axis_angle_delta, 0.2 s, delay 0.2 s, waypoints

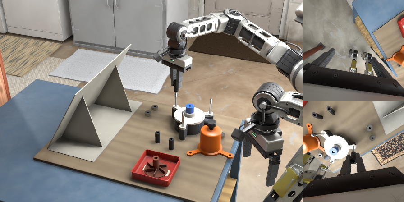R 440 -375 171, 0 0 -100, 47 -88 0, 16. L 434 213 233, 0 0 -100, 0 -100 0, 110. Base. Camera 949 947 963, -25 -81 -52, -95 30 -1

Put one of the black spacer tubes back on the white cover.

right position: 0.0 0.0 -1.2; gripper: 0.0
left position: -0.1 0.1 0.0
base: 0.0 0.0 0.0
